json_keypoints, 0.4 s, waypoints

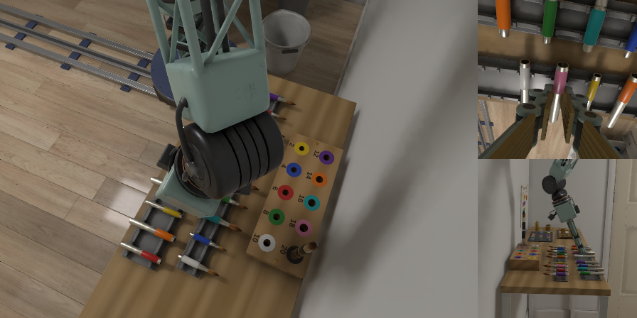R 762 396 842, -1 -42 -91, 100 -1 0, 14. Camera 882 596 1427, -36 -15 -92, -37 93 -1
{"arm": {"points": [762.8, 446.4, 950.5, 745.4, 396.3, 841.6, 779.1, 396.0, 841.5]}}

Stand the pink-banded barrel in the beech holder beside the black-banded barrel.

{"arm": {"points": [754.5, 455.4, 1025.9, 744.1, 460.7, 906.0, 764.5, 460.4, 906.0]}}
